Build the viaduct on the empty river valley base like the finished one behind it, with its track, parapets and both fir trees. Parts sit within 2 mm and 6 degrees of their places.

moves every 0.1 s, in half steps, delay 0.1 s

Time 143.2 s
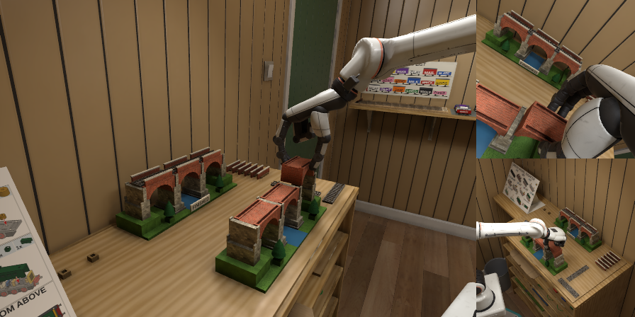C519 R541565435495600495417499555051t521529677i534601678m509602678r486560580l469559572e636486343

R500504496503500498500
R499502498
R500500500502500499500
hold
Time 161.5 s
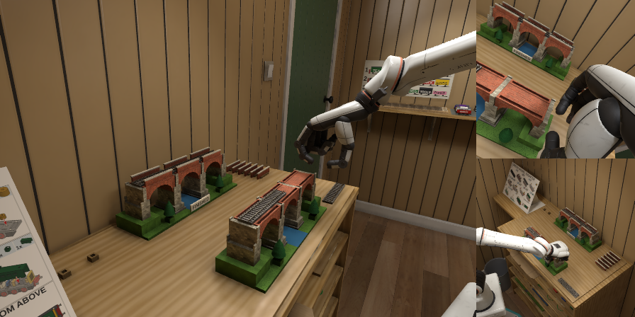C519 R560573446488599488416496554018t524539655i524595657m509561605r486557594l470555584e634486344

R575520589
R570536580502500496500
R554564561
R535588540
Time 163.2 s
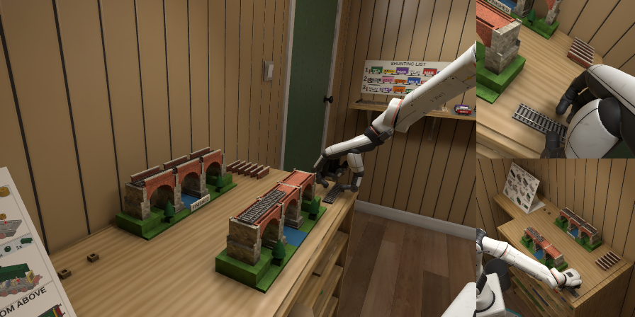C519 R579601468490599490416497554018t524539655i524595657m509561605r486557594l470555584e629489372

hold
R500510500
R500520500
R500520500
R500514500
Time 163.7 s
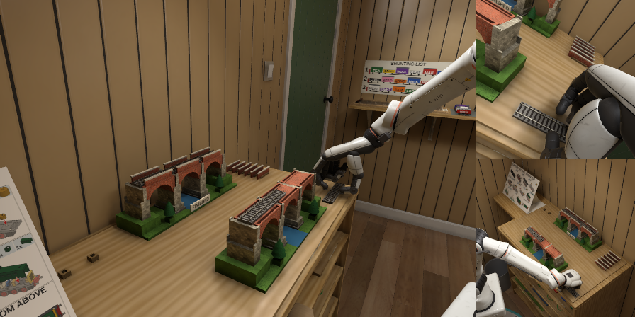C519 R579603469490599490416497554018t524539655i524595657m509561605r486557594l470555584e629490373

hold
hold
R502498499
hold
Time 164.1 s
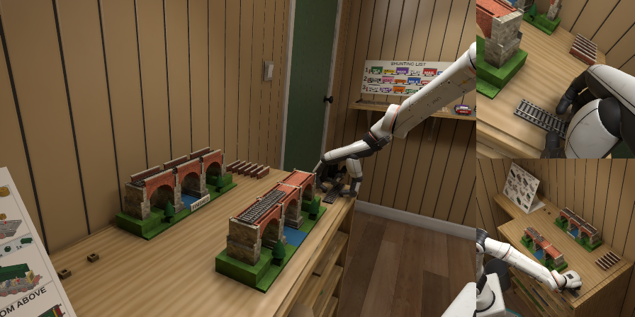C519 R579605469490599490416497554018t524539655i524595657m509561605r486557594l470555584e628490374

Rt501502500i501497500
Rt501504500i501495500
Ri501495500
Rt500503500i500495500
Rt500502500i500495500
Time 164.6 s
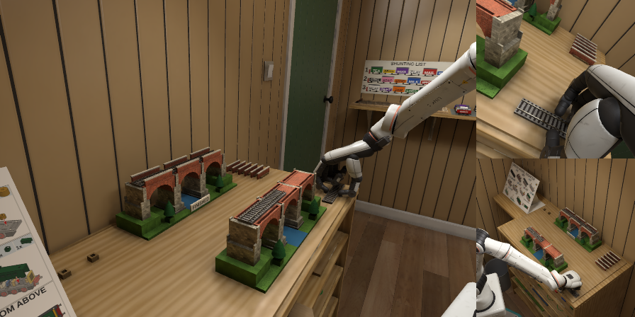C519 R579605469490599490416497554013t525542655i525591657m509562605r486557594l470555584e628490374

Rt500498499i500499499
Rt500501499i501497498m500500497r500500498l500501498
Rm500499495r500500496l501500496
Rt500504499i500496499r500500496
R501496497t500504499m500500495r500500496l501501496
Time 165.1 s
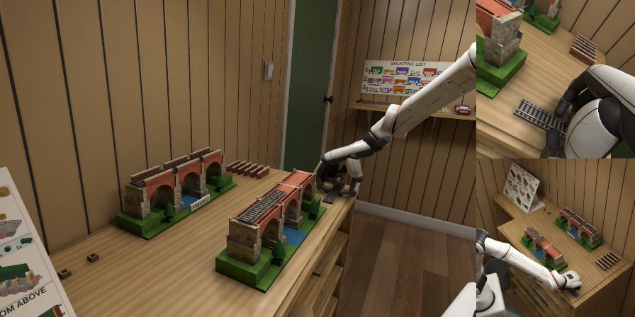C519 R579605469490599490416497554012t524541654i525588656m509561603r486557592l470556583e628490374

R499490498m500500496r500500496l500501497
R500482500t501505499i501496499m500500496r500501496l500501497
R502470499t501506498i501495498m500500496r500501496l500501497
R502446499i501494498m500500496r500501496l500501497
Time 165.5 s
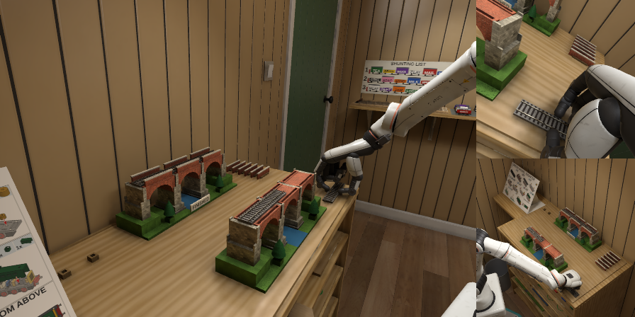C519 R579603469490599490416497554011t524542655i525588657m509561597r486557587l470557578e628490373

R499420498
R495398496m500501497r499501497l500501497
R489388488
R467398466t500506498m500501497r499501497l500501498
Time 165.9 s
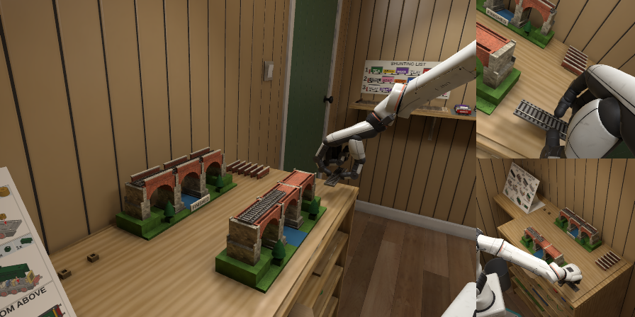C519 R578587468490599490416497554011t525542655i525588657m509561593r486558583l469558575e629488366

R445420444m500502498r500502498l500501498
R428450428
R421474419
R417488416m500501499r499502499
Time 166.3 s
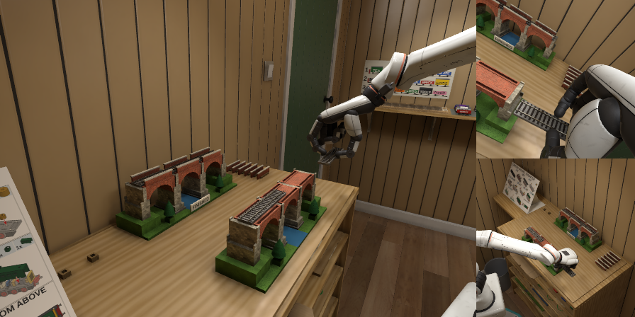C519 R567570458490599490416497554013t524542655i525588657m509564590r486560580l469559572e631486353

R416492415
R416496415
R418496418
R425498426
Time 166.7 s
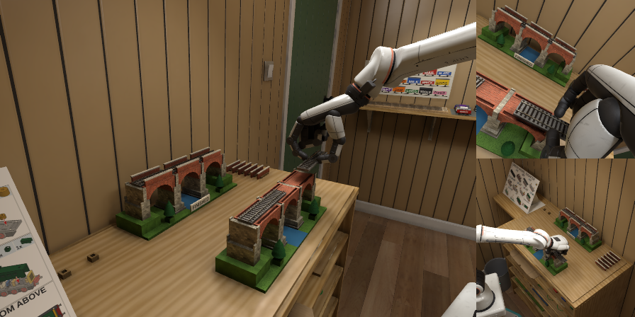C519 R549568439491599490416498554013t524542655i525588657m509564589r485561579l468559572e635486343

R443504441
R468514465
R491522489
R501516502
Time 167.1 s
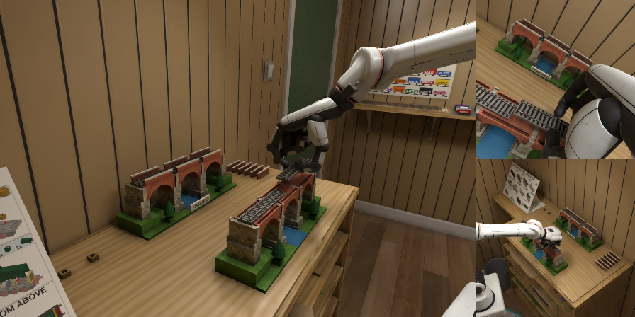C519 R536570426491599491416497554013t524542655i525588657m509564589r485561579l468559572e638487342

hold
R503498501
hold
hold
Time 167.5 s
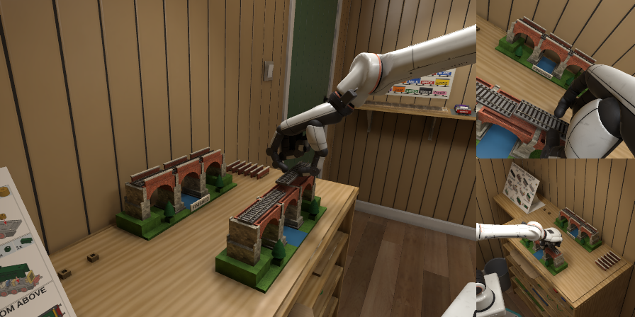C519 R536572426490599490416497554013t524542655i525588657m509564589r485561579l468559572e637487342

hold
hold
R503500501
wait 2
R501498502
hold
R502506499
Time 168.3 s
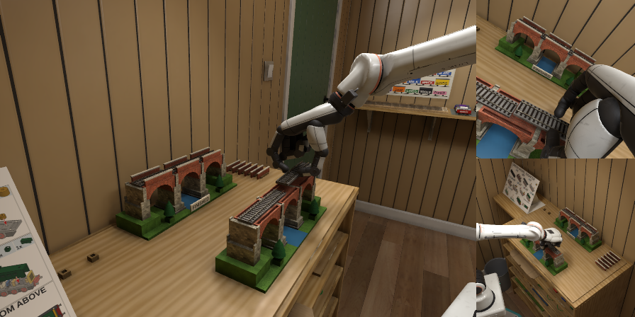C519 R536572427490599490416497554013t524542655i525588657m509564589r485561579l468559572e637487342

R502518499498502501500
R502522499
R502514499
R499504498
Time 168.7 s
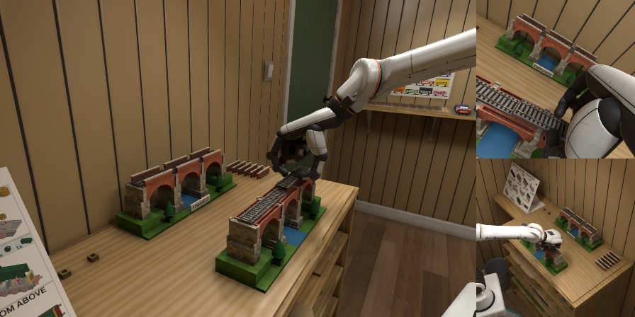C519 R536575427490599489416497555013t524542655i525588657m509564589r485561579l468559572e637487343

R499502498
R502504499
R502504499
R503504501
